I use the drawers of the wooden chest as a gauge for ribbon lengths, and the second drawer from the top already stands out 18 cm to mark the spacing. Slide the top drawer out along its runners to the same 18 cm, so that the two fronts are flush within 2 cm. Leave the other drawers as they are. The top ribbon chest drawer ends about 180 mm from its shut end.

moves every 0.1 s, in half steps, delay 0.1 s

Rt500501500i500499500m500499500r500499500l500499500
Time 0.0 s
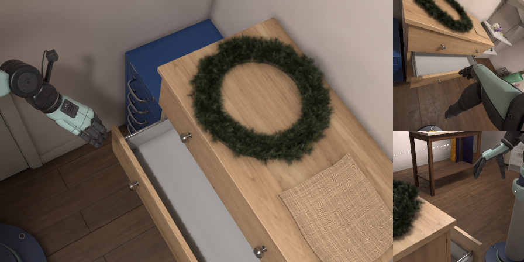C563 R461763380500600500597500478096t515488623i521606624m504606625r487607622l472604602e358673338

R508502499506504499500t500512501i500488501m500488500r500488500l500491505
R522508495514512496500t500511501i500487501l500492504
R550518488526524495500t500515501i500487501m500488500r500489500
R582532482538536492500t500511500i500495500m500489500r500489500l501490504
R609542479548544489500t500511501i500495501m500497500r500493500l500496502
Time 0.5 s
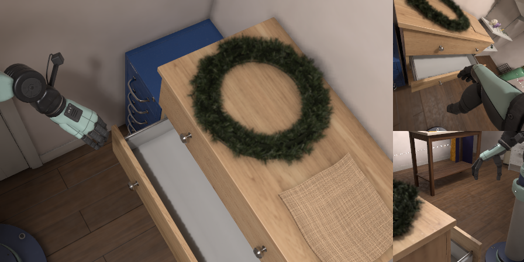C563 R467765379503599511595501468072t515504625i521590626m504591625r488592622l473592608e361674341

R623548477554548489500t500504500i500497500m500496500l500496501
R631552478556548488500i500497500m500497500r500498500
R630554481558550487500
R629558485557550485500t500505500m500498500
R627560490557550485500t501519498i500493499m500496499
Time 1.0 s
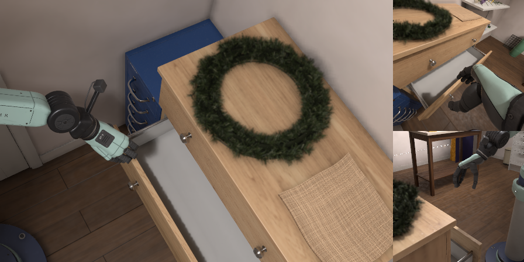C563 R492775377519589542580511441062t515509625i521587626m504586625r488587622l473585610e377681352

R627562499557550485500t500504500i500498500m500498500
R624564507558550487500t500494500i500501500m500501500l500501500
R621568520558552487500m500502500
R615574531556550488500i500502500
R596568538550544488500l499503499
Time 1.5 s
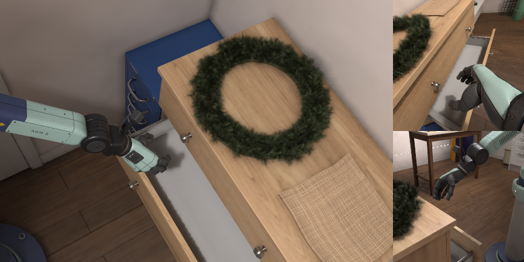C563 R517787380544566562559531425062t515509625i521586626m504586625r488586622l473586610e397693360

R569554537540534491500
R542536529525522493500
R523520521514512496500l500501499
R510510513
Rl500501499
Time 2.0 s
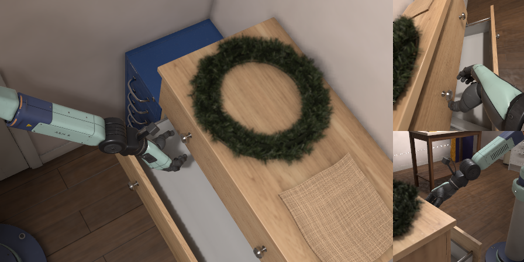C563 R527794385556552564549542423063t515508625i521586626m504586625r488586622l474584611e404703367

Rl500501500
hold
hold
R504506509t500505500i500496500m500495501r500495500l499502498
R510514517l499502499
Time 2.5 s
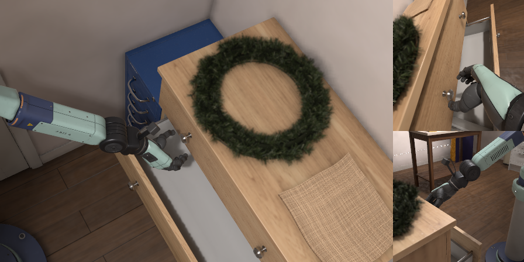C563 R528794385556552564549542423061t515509625i521585626m504585625r488586622l474584611e404704367

R519526531i500496500m500495500r500495500l499502499
R524534539t500504500i500495500m500494500r500495500l499503498
R529536544t500504500m500494500r500495500l499503498
R527534540t500504500i500495500m500495500r500495500l499503498
R523526531t500504500i500495500m500494500r500495500l499508498
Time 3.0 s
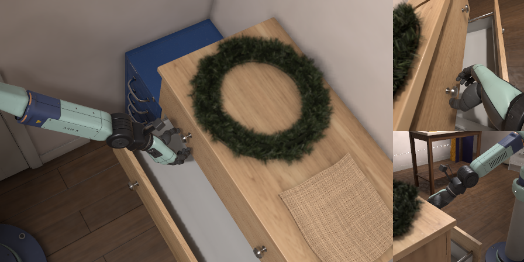C563 R532800392556552564549542423046t515516625i521578626m504576626r488577622l474582611e407712373

R516518521t500504500i500494500m500494500r500495500
R509510511501500502500t500504500i500494500m500494500r500495500
Rt500504500i500494500m500494500r500495500
Rt499504500i500494500m500494500r500495500
Rt499505500i500494500m500494500r500495500
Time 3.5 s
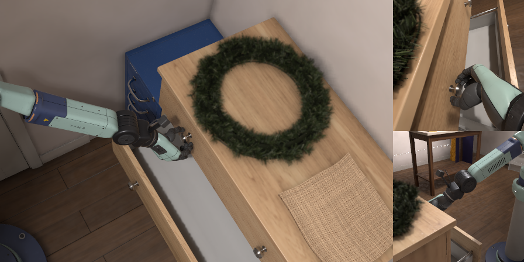C563 R534802395556552564548543423031t515521625i521569626m504567626r488570622l472590609e409716374

Rt500505500i500494500m500494500r500495500
Rt500500499i500494500m500494500r500495500
R500500500t500499500i500494500m500494500r500494500
Rt500501499i500498499m500499499r500493500
Rt501517497i500493498m500497498r500493500
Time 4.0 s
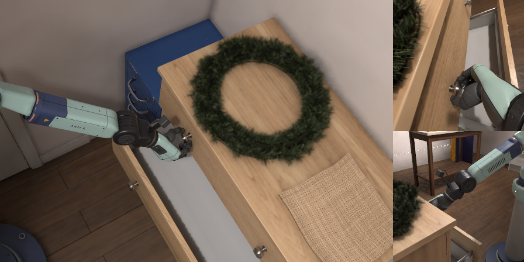C563 R534802395556552564548543423024t515522625i521562626m504560626r488561622l472590609e409716374

Rt503531490i499487495m500494496l500499500
Rt504539484i499481492m501489495l500498501
Rt504535485i499481492
Rm501487494r500499500l500498501
Rt503533486
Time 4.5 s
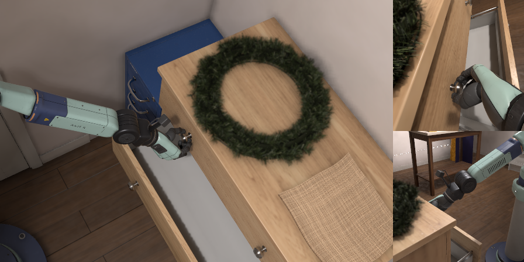C563 R534802396556552565548543424017t516529623i522560625m504561625r488556622l472588609e409716375

R499498492l501500500
R491498489
R477498479
R453498464
R427498445
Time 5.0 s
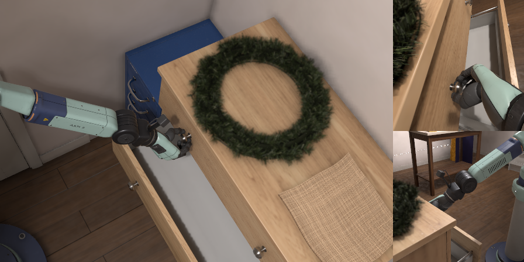C563 R532802395556552565549543424016t516529623i523561625m504560625r488556622l473588610e408715374

R402498428t503533486m501490496
R383498417
R374498410
R371498409
R377498413
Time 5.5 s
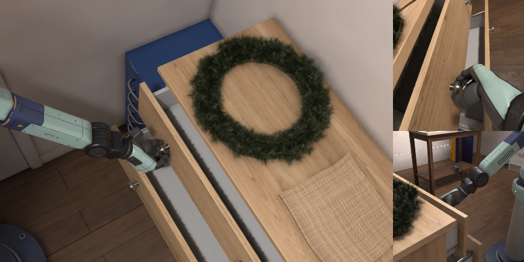C563 R512802382556552565549543424016t517529623i523561625m504560626r488556622l473588610e400699365

R389498421
R412498437
R436498452
R463498466
R479498479
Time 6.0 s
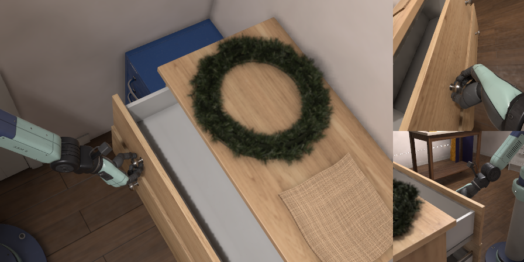C563 R496802373556552565549543424016t517529623i523561625m504560626r488556622l473588610e395690357

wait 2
Rm500489495
hold
Rt502526490i498486495m500492496
R497498488t500509498i499495499m501498499
R500498489t500499500i500501500m501502500r500501500l500501500
R500498491t500497500i500503500m501504500r500504500l500503499
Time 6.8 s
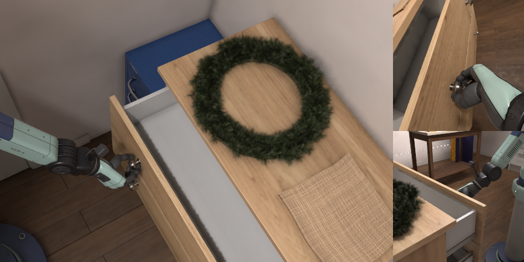C563 R496802372556552565549543424019t517527624i523562625m504560626r488556622l473588609e394689356

Rt500496500i500505500m500505500r500505500l500504499
Rt500486500i500517500m500515499r499519501l499512495
Rt499476499i499524500m500521499r499524500l500510496
R495496494t499479499i499519500m500516500
R488490488t499492500i499509500m500512500r501512499l500505497
